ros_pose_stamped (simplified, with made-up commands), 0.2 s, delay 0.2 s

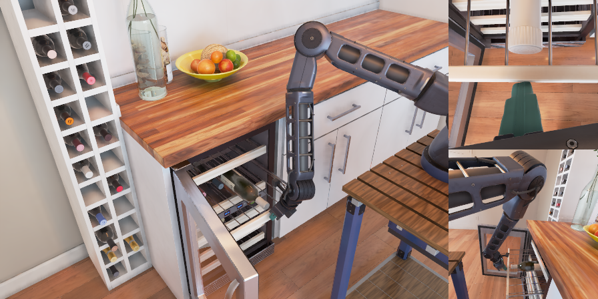R 534 370 590, 47 11 -87, 21 -98 0, 0. Camera -268 1138 1651, 68 -47 -56, -59 -81 -4
pose: {position: {x: 0.5335, y: 0.3703, z: 0.5902}, orientation: {x: -0.962, y: -0.103, z: -0.249, w: 0.029}}
gripper: {position: 0.0000}

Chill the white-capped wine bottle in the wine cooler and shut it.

pose: {position: {x: 0.6301, y: 0.3690, z: 0.5878}, orientation: {x: -0.946, y: -0.100, z: -0.307, w: 0.032}}
